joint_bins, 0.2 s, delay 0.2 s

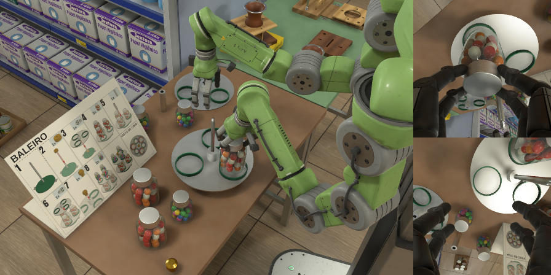R joints 1 0 67 47 114 155 22, 538 -205 237, -2 0 -100, -2 100 0, 88, tips 19 -52 147, 18 52 147, -18 52 147, -18 -52 147. L joints -37 -7 27 105 135 134 29, 409 -75 195, 22 -26 -94, 77 64 0, 39, tips 19 28 146, 18 -27 146, -18 -26 147, -18 27 146. Torso joints 813. Base. Camera 206 823 1197, 21 -65 -73, -95 -31 0

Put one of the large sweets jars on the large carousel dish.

128 128 128 128 128 128 128 179 128 128 128 128 128 128 128 128 128 128 128 128 128 128 128 128 128 128 128 49 128 128 128 128 128 128 128 128 128 128 128 128 128 128 128 128
